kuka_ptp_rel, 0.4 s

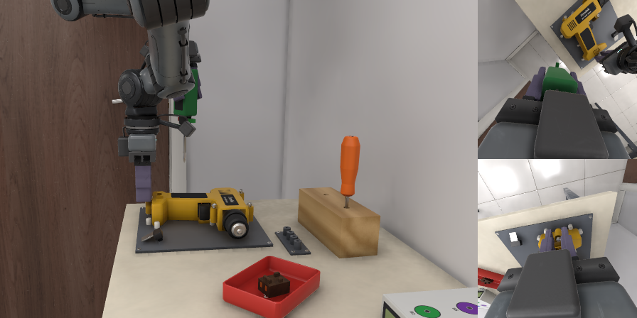R joints 17 16 -94 90 -46 -67 -42, 100 3 53, 0 0 -100, 1 100 0, 18. L joints -34 38 -11 138 -60 -58 48, 197 172 240, 20 -26 -95, -76 -65 1, 46. Torso joints 702. Base. Camera 126 -878 297, 18 96 -19, 98 -18 2

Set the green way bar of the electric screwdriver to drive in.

R: PTP_REL {A1 -8.06, A2 3.14, A3 15.33, A4 10.96, A5 -16.71, A6 -7.35, A7 6.59}
R: GRIP(57.8)
L: PTP_REL {A1 0.83, A2 -0.42, A3 -0.52, A4 -0.35, A5 -0.52, A6 -0.33, A7 0.41}
L: GRIP(36.8)
